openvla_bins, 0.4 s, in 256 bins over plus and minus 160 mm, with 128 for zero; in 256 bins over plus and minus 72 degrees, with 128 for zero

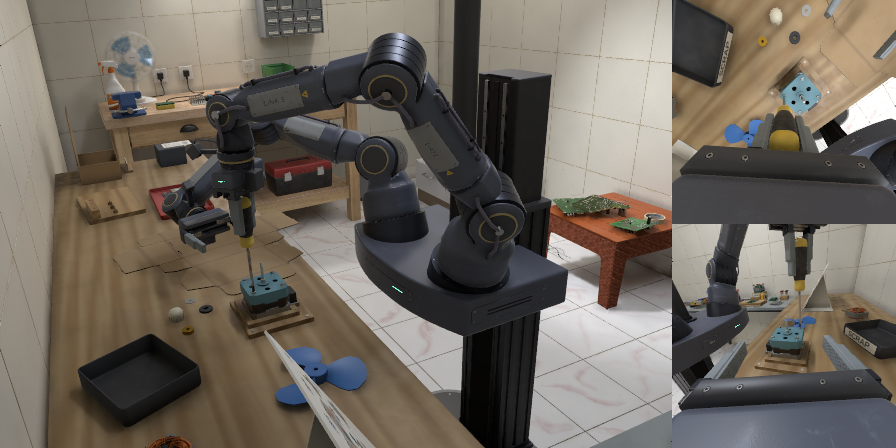R -250 34 1289, 65 33 -69, -76 29 -59, 110. L -177 2 1101, 5 92 38, 40 -37 84, 29. Base. Camera 640, -5 -92 -38

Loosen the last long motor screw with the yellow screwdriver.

128 128 128 128 128 128 255 128 129 127 123 44 93 0 128 128 128
